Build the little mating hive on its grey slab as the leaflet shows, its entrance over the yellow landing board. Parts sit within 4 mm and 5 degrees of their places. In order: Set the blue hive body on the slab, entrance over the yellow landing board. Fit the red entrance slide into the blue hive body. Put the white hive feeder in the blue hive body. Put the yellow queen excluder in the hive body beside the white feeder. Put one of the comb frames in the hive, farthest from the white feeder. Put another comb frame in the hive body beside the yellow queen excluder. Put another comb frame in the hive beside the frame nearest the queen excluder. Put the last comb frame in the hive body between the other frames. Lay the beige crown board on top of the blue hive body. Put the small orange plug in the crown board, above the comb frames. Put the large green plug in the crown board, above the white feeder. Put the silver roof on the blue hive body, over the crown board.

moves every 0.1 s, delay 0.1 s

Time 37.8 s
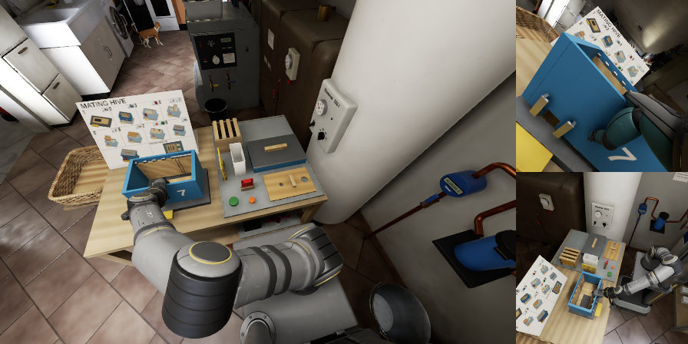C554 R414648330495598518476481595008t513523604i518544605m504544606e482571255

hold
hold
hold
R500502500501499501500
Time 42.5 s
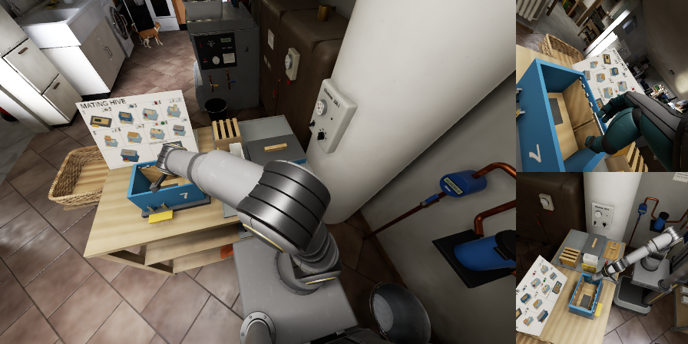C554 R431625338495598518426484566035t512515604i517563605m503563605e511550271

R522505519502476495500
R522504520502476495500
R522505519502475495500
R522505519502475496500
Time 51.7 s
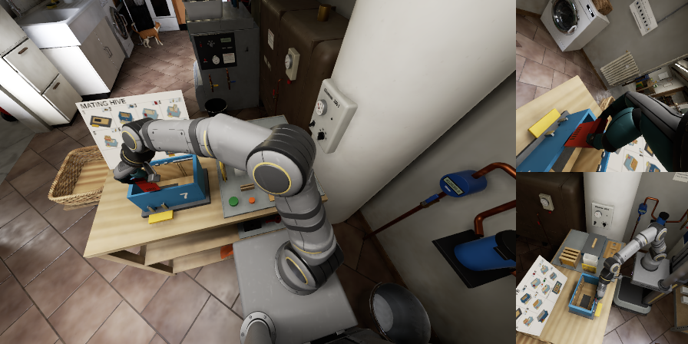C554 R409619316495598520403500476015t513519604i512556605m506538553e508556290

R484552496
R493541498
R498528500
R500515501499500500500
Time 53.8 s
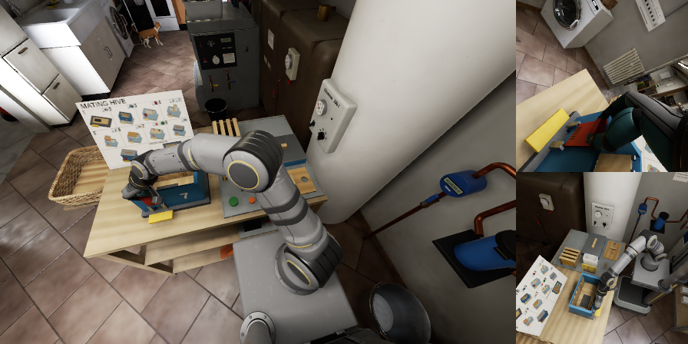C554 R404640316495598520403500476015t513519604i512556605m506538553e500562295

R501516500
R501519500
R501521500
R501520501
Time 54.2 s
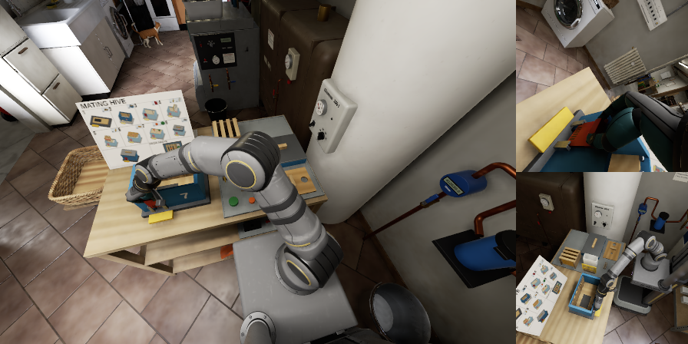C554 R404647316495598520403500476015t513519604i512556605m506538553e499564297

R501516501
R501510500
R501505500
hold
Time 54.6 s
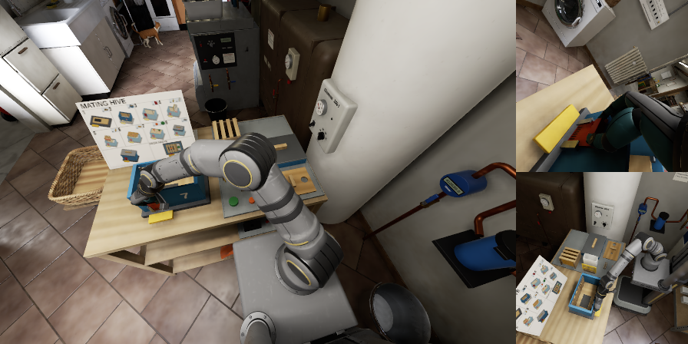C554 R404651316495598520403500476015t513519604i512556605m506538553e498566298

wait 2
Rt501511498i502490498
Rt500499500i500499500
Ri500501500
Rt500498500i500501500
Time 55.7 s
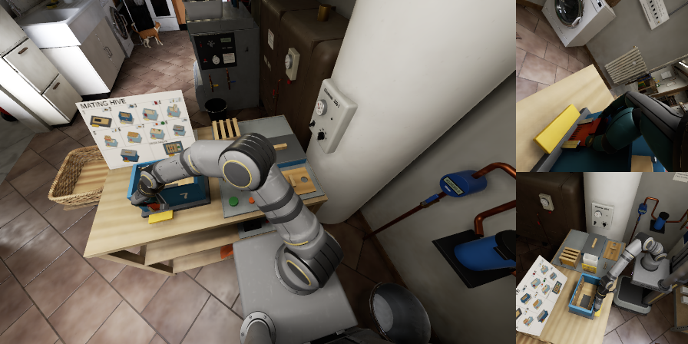C554 R404651316495598520403500476022t513515604i512562606m506537555e498566298

Rm500500505
R502497498m500500504
R503492494
R504481491
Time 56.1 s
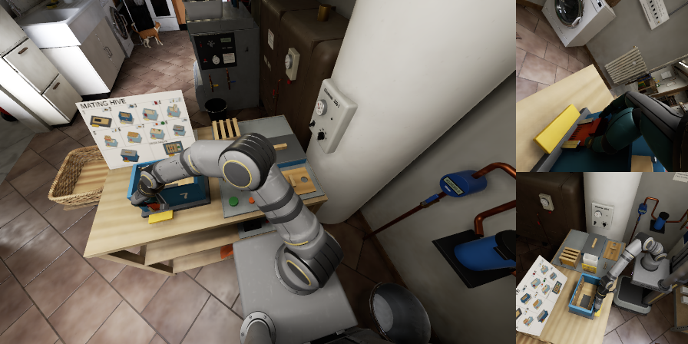C554 R404650315495598520403500476024t513514604i512564606m506536562e498566297

R505467490
R510457498
R518453509500500499500
R530458524
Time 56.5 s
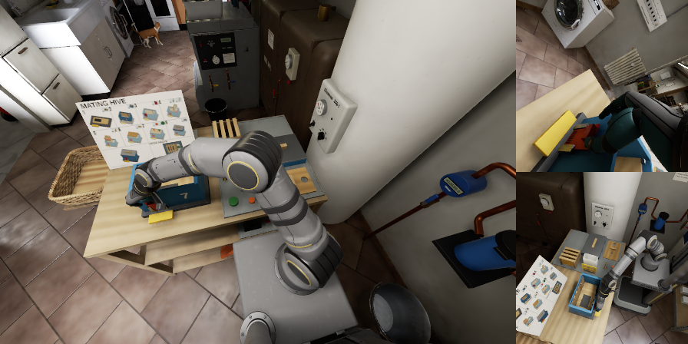C554 R406640313495598521403500476024t513514604i512564606m506536562e503560294

R541467537499500498500
R549478545
R553488549499500498500
R555495550
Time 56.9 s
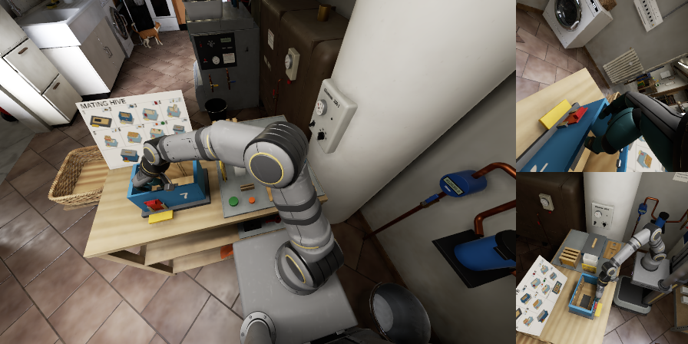C554 R419630325496598520403501476024t513514604i512564606m506536562e514555295

R556500551500501498500
R556502551500501498500e521499507
R556503551
R555503551499500498500
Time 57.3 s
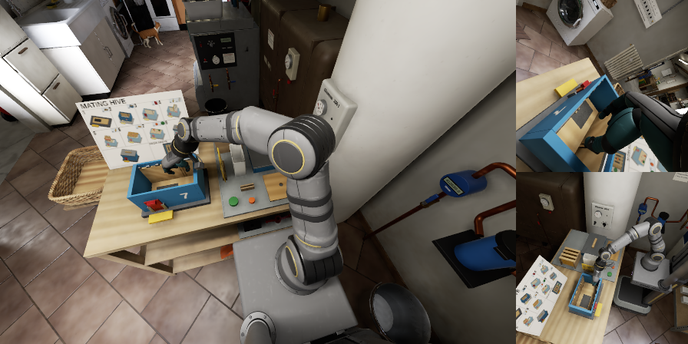C554 R437630341498598520403503476024t513514604i512564606m506536562e522555297

R555502551499500498500
R556504550499501498500
R556505550500501498500
R553510548500501498500
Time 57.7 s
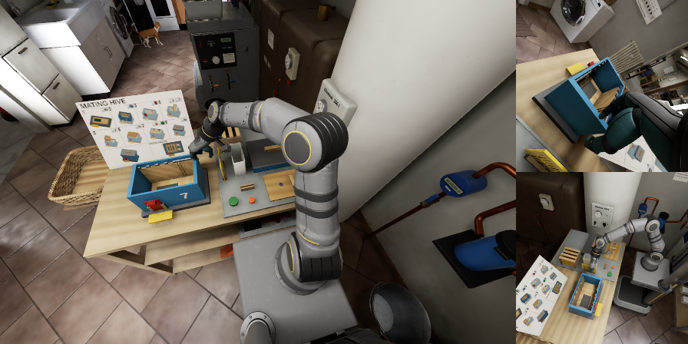C554 R451630363500598519403505476024t513514604i512564606m506536562e525557308

R549515545
R540519537
R527520525500500499500
R515516513
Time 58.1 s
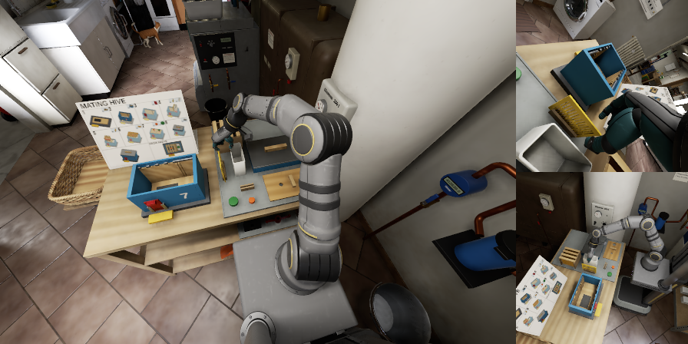C554 R466635377501598519403506476024t513514604i512564606m506536562e529562314

hold
hold
hold
hold
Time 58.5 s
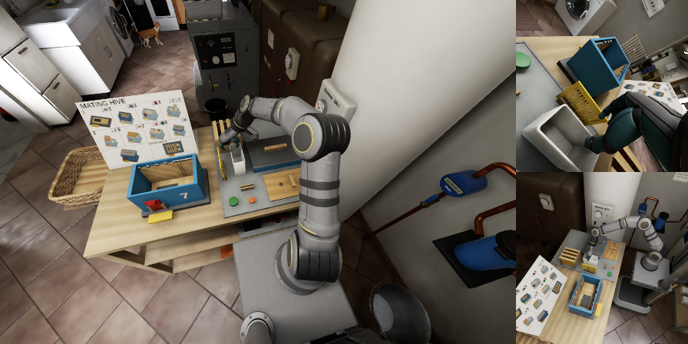C554 R469638379502598519403507476024t513514604i512564606m506536562e529563316

hold
hold
R500500499
hold
hold
R500500500
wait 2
Ri500501500m500500501
Rt500494501i501507501m499501510
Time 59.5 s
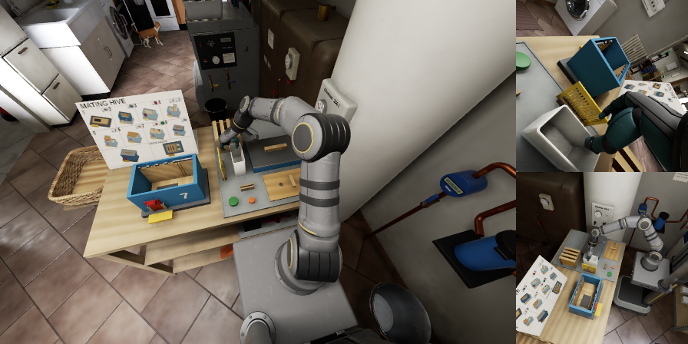C554 R468639379502598519403507476024t513514604i512565606m506536562e529563316

Rt500486501i503516501m498508527
Rt500479499i504520499m498532539
Rt500481498i505517498m499550532
Rm500539516
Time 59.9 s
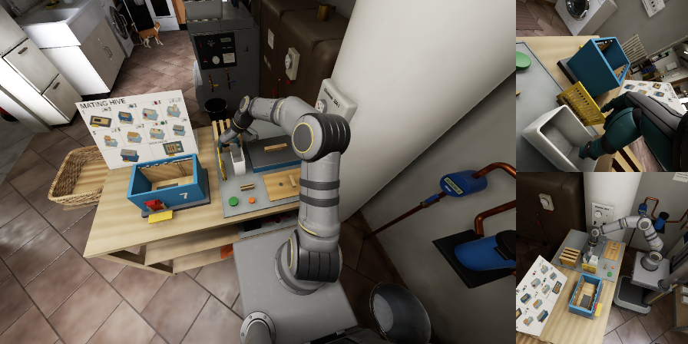C554 R468639379502598519403507476066t513495605i516585605m503563603e529563316

Rm501524502
Rm500511499
hold
Rt500502500i500497500m500496500
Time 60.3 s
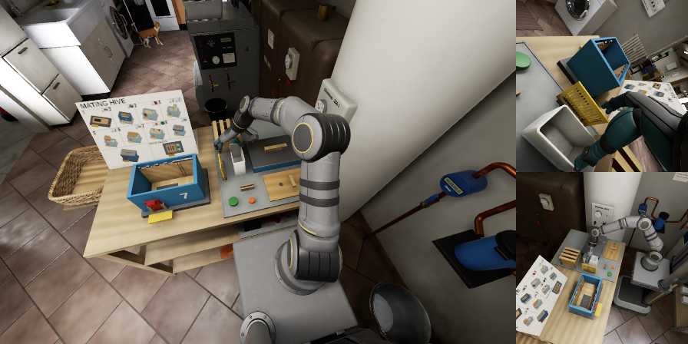C554 R468639379502598519403507476081t512490603i518587605m504588605e529563316

Rt500508501i500492500m500488500
R500500500t500513501i500489500m500487500
R500502500t500515501m500488500
R500503500t500513500i500491499m500488500
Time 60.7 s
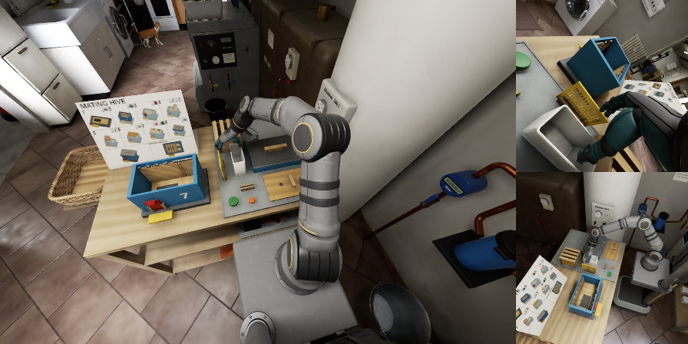C554 R468639379502598519403507476061t513502605i518576605m504575605e529563316

R501505501t500512500i500488500m500488500
R501507501t500512500i500488500m500488500
R501510501t500511500i500488500m500490500
R501515500t500509500i500495500m500495500
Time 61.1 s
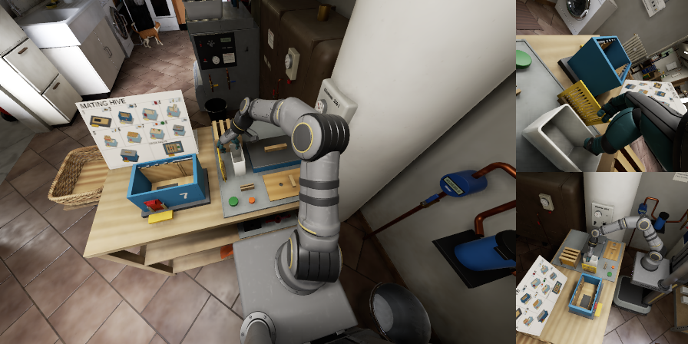C554 R469641379502598519403507476033t513516605i518563605m504561605e529563317

R500521500t500503500i500495500m500497500
R501525500t500499500i500499500m500499500
R500523500t500504499i500495499m500497500
R501518500t500502500i500499500m500499500
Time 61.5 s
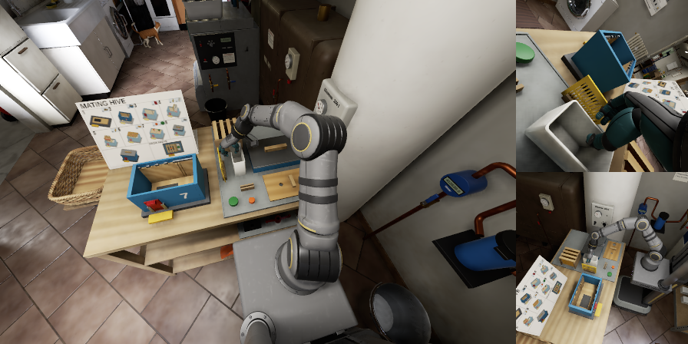C554 R469648379502598519403507476026t513519605i518558605m504557605e529566319

Rt501506499i500496500m500498500
Rt500500501i500501500m500501500
R500501500t500499500i500501500
R500500500
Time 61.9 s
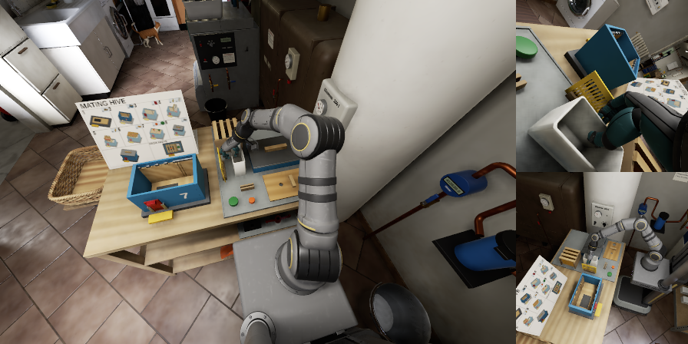C554 R469651379502598519403507476022t513522605i518557605m504557605e529567320

hold
hold
Rt500505500i500496500m500495500
hold
Ri500496500m500495500
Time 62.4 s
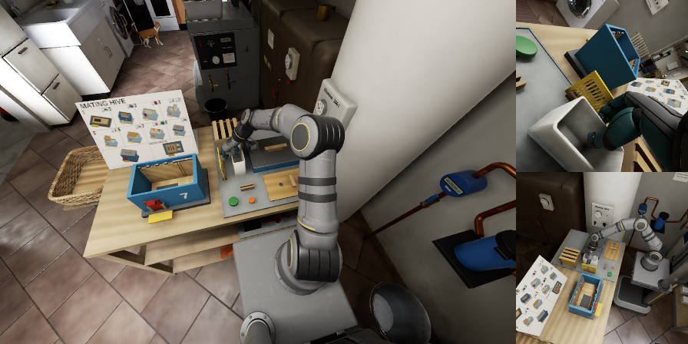C554 R469651379502598519403507476018t513524604i518555605m504554605e529567320

Rt500504500i500495500m500495500
Rt500504500m500495500
Rt500504500i500495500m500495500
Rt500504500i500495500m500495500
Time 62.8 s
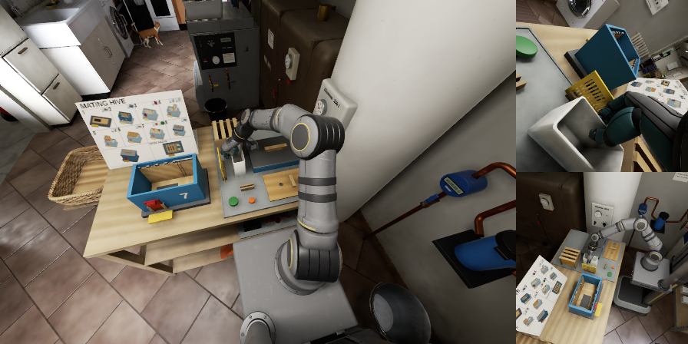C554 R469651379502598519403507476008t513529604i518550605m504548605e529567320

Rt500504500i500495500m500495500
Rt500504500i500495500m500495500
Rt500504500i500495500
R500497500t500505498i499497498m500498498
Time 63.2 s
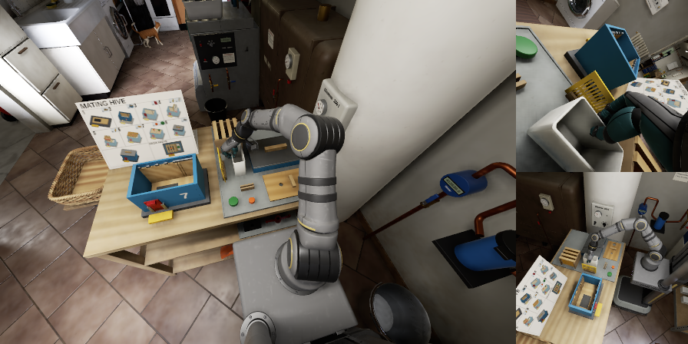C554 R469651379502598519403507476001t513531605i518545606m504544606e529567320

R500493500t502517493i499491495m500495497
R500485500t503526486i498485491m500492494
R501474500t503527486i499483491m501491495
R500465500m501490495
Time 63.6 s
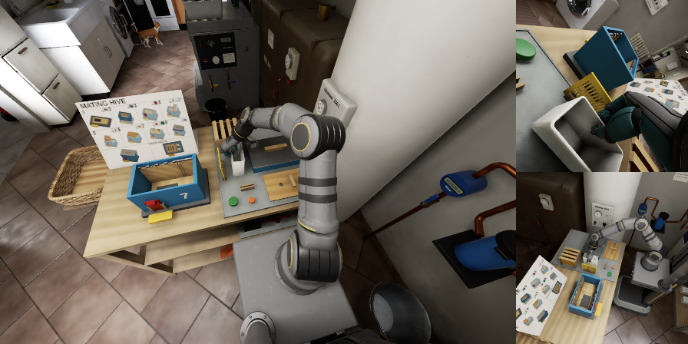C554 R468647379502598519403507476000t513534604i519544605m503544605e529565319

R498458499
R494455496
R489453493m501492495
R483454488499500500500
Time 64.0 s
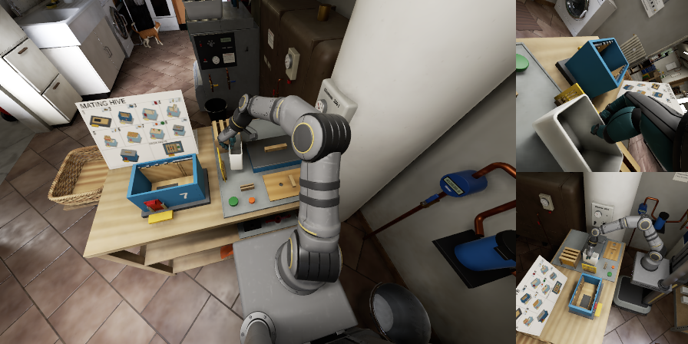C554 R467633378502598519403507476000t513534604i517544605m503543605e528561314

R477455485
R470458480
R463461476
R457465472
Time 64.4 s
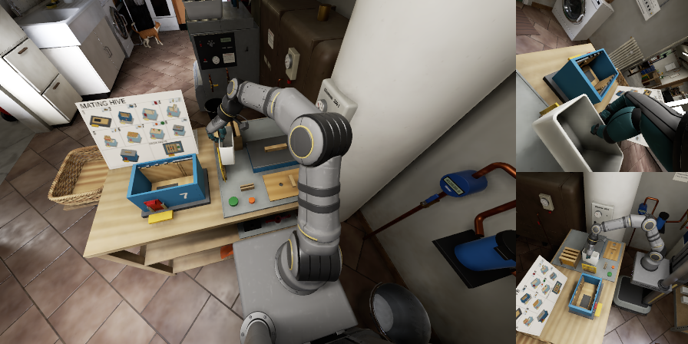C554 R458619372502598518403507476000t513534604i517544605m505543604e525557309

R452469469500500501500
R449474467
R446478465
R446483465
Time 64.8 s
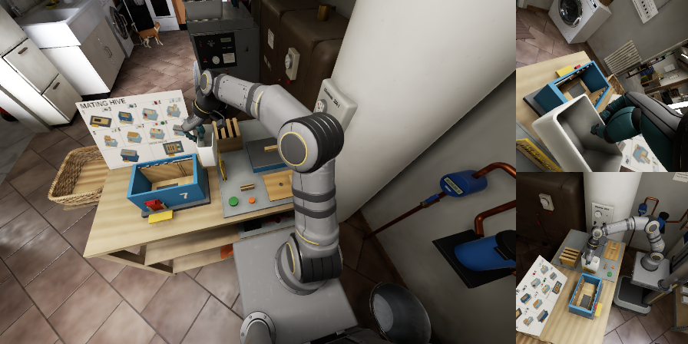C554 R441610361502598518403506476000t513534604i517544605m505543604e519556305

R448490466500500501500
R455499471
R465508477
R477514485
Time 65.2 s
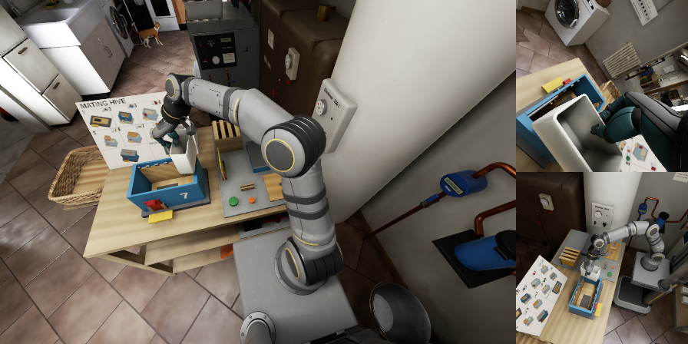C554 R426609350501598518403506476000t513534604i517544605m505543604e513557304

R487515492
R495512497
hold
hold
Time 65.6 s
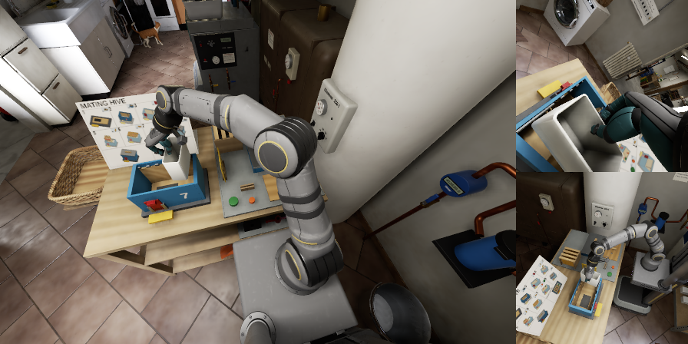C554 R422613348501598518403505476000t513534604i517544605m505543604e511558304

hold
hold
R501499500
hold
hold
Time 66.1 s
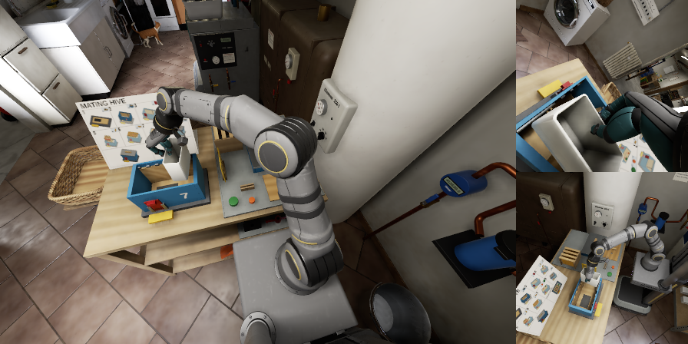C554 R422613348501598518403505476000t513534604i517544605m505543604e511558304

hold
R502500501500498500500
R502500501500497499500
R502501501500495498500
R501502500500494498500t502526486
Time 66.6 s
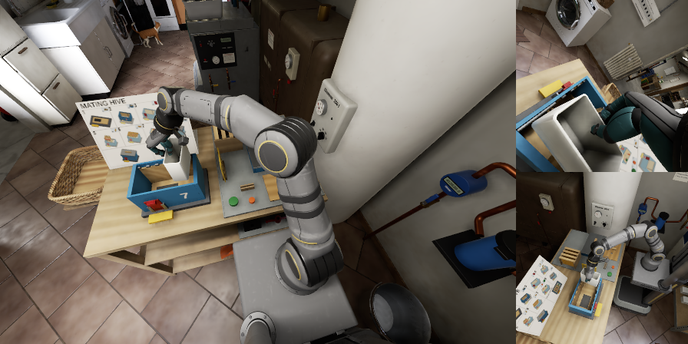C554 R423613348501598518404506474000t513534604i517544605m505543604e511558305

R501503500500493497500
R502503500500493497500
R502505501500493497500
R501508500500495498500
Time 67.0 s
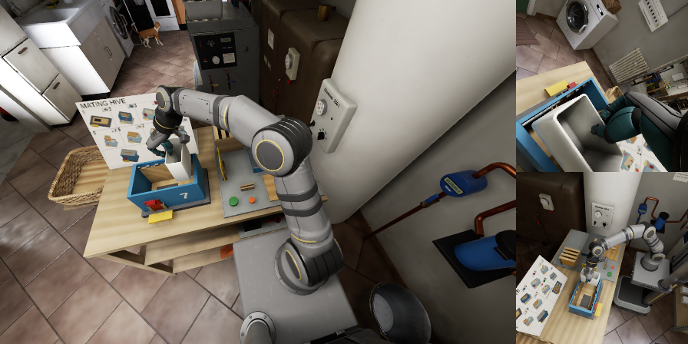C554 R423615348503598519406509466000t513534604i517544605m505543604e509560307

R501513500
R501519500
R501524501
R501527501
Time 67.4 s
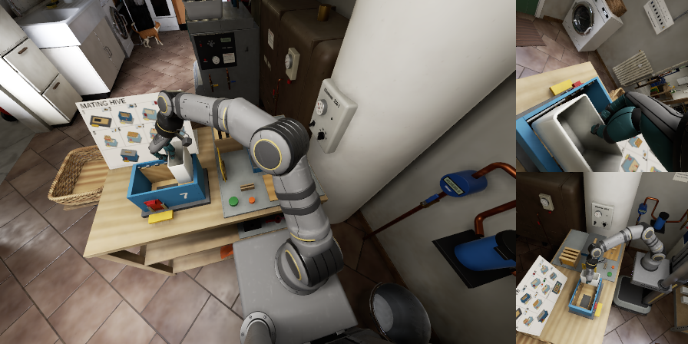C554 R423621348503598519407510464000t513534604i517544605m505543604e509561308

R501532500
R502536500
R502540500
R502540500
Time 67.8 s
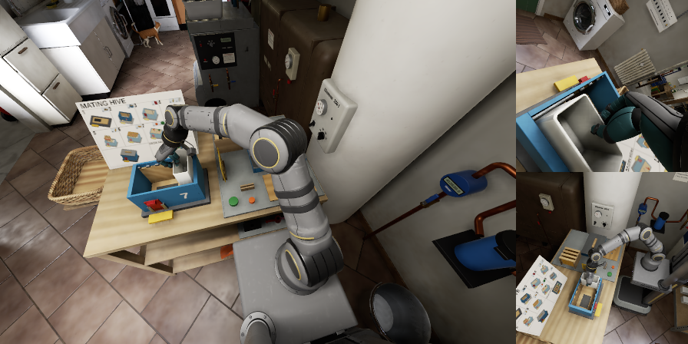C554 R423632348503598519407510464000t513534604i517544605m505543604e508563311

R501537500
R501532500
R501524500
R501515500
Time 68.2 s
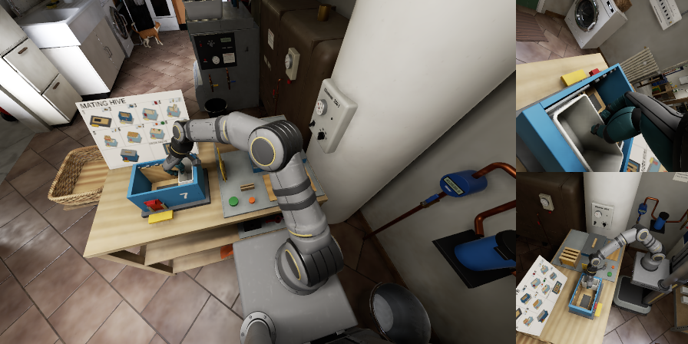C554 R423644348503598519407510464000t513534604i517544605m505543604e507567314

R501508500
hold
hold
hold
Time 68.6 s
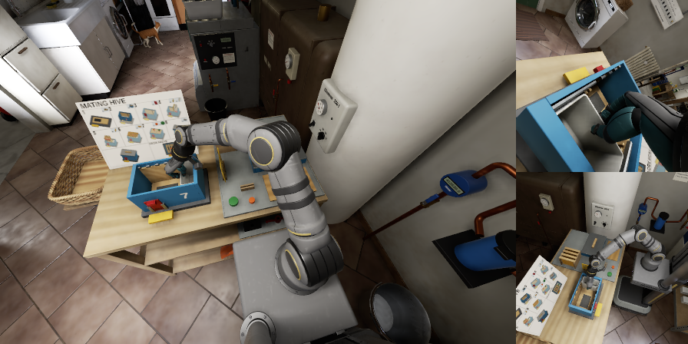C554 R423646348503598519407510464000t513534604i517544605m505543604e507567314

Rt500520490i500487494m499493496
Rt500507497i500495498m499498499
Rt500499500i499500500m500501500
Rt500499500i499501500
Rt500499500i500502500m501502500
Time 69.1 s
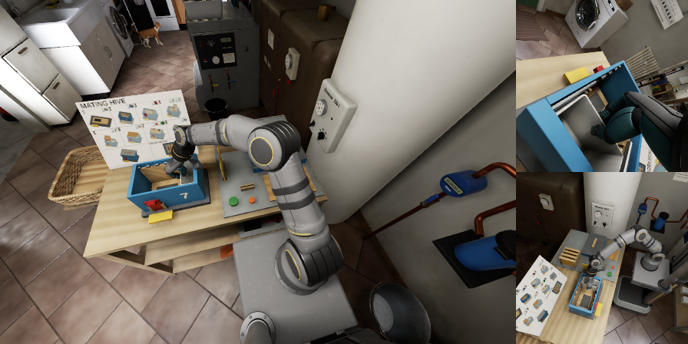C554 R423646348503598519407510464000t513532604i517545605m504544605e507567314

Rt500499500i500502500m501503500
Rt500495500i500506500m501507500
Rt500493500i500507500m500508500
Ri501506500m499507500
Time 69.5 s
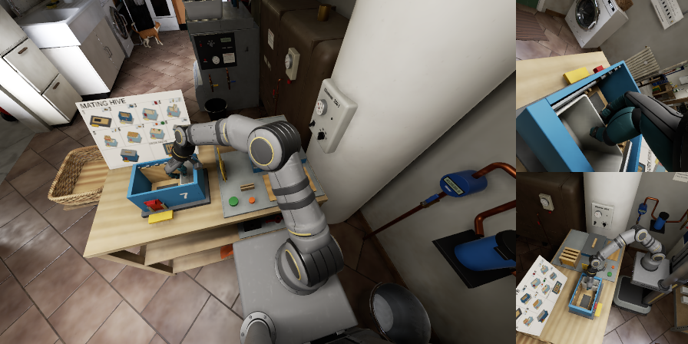C554 R423646348503598519407510464010t513528604i517551605m505550605e507567314

hold
R501498500
R501493500m499501500
R501485500
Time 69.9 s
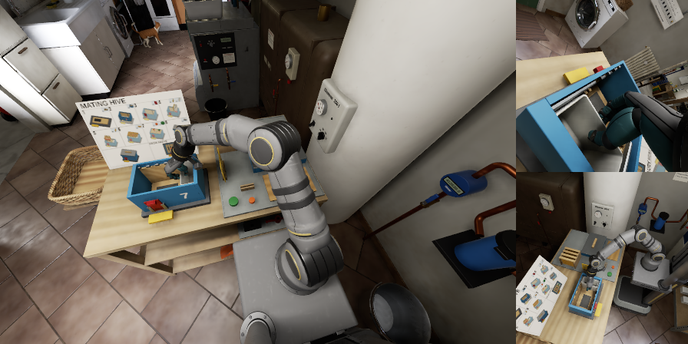C554 R423645348503598519407510464017t513524604i518554605m504554605e507567314

R501471501
R503460502
R511457507499501501500
R521462514497502501500
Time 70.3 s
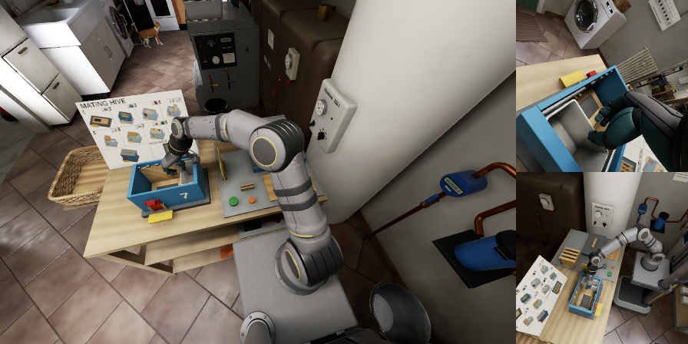C554 R424635349503598519407510464018t513524604i518554605m504555605e509564311

R536475525495504502500
R548488533493505502500
R557500539491506502500
R560508541491507502500
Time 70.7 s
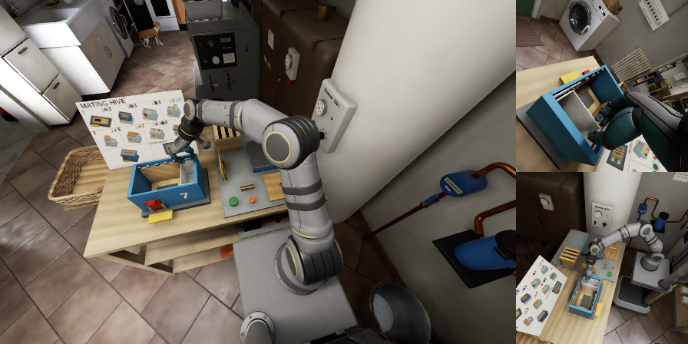C554 R437629358502599512405506468018t513524604i518554605m504555605e517562313

R557514539491507502500
R552516535492506502500
R539517526494504501500
R525515517496503501500
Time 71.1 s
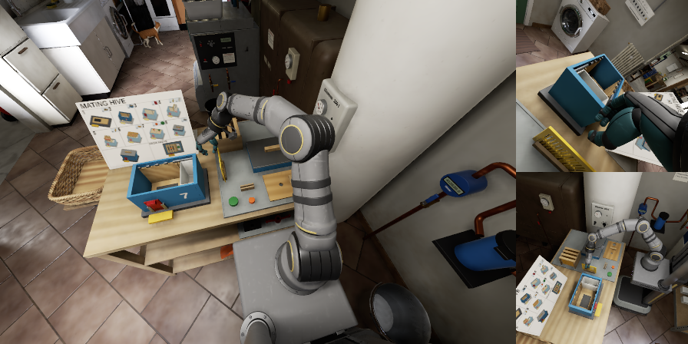C554 R454634370500600503403501475018t513524604i518554605m504555605e524565318

R512511508
hold
hold
hold
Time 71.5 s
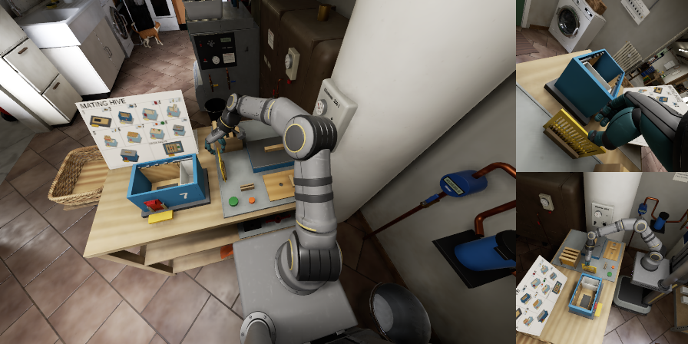C554 R457636372500600501403500476018t513524604i518554605m504555605e525567320

hold
R500503500500499499500t500498500i500503500m500502500
R500507500
R500514500501499498500
R499518500501499497500
R499519500
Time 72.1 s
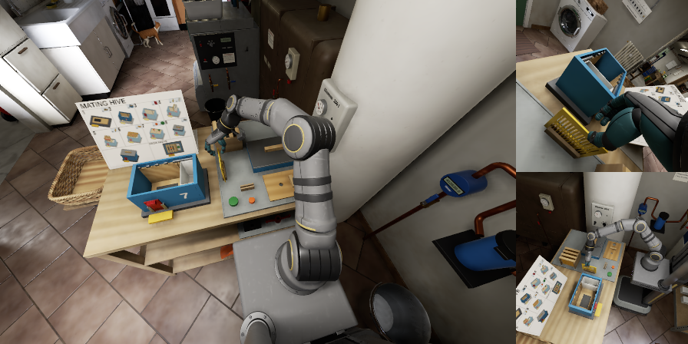C554 R457639372501600501403501475022t513522604i518557605m504557605e525568321

R500518500
R501514500
R501511500
R501507500
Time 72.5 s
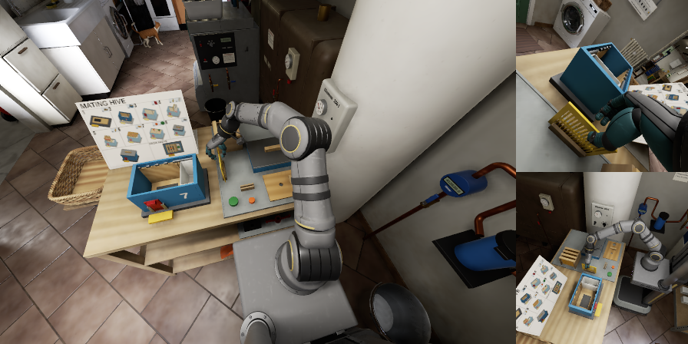C554 R457645372503600502403503474022t513522604i518557605m504557605e524570322

hold
hold
hold
hold
Rt500504500i500496500m500496500
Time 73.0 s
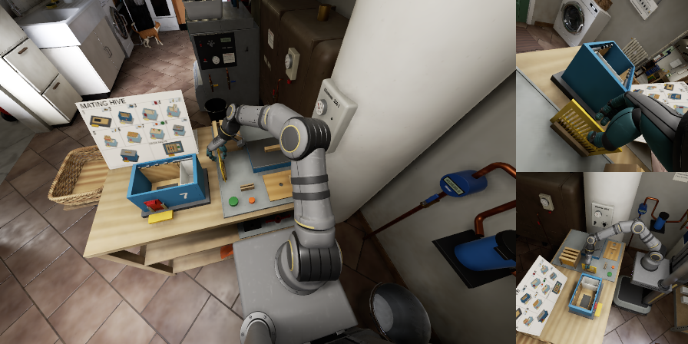C554 R457646372503600502403503474022t513522604i518557605m504557605e524570322

hold
Ri500496500m500496500
Rt500503500i500496500m500496500
Rt500503500i500496500m500496500
